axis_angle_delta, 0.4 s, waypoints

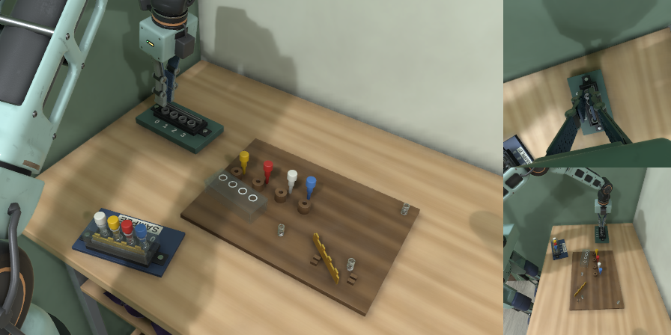R 612 273 75, 1 18 -98, 100 -7 0, 9. Base. Camera -22 -306 676, 63 36 -69, 52 -85 3

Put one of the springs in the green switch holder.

position: 0.0 0.0 -1.5; gripper: 0.0
base: 0.0 0.0 0.0
